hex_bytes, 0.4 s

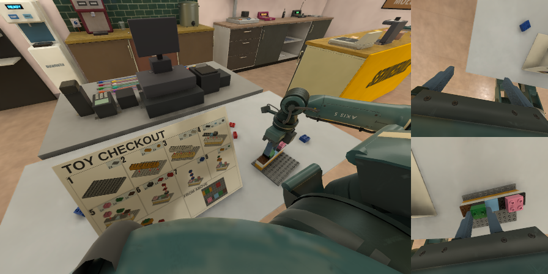R 248 417 352, 0 100 0, 78 0 62, 31. L -462 255 -69, 0 100 0, 88 0 48, 110. Base. Head -29 45. Camera 502, 0 70 71, 100 0 0

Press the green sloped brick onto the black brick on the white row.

8037F87C07FC8077FE986800800800800800800000800800800800800
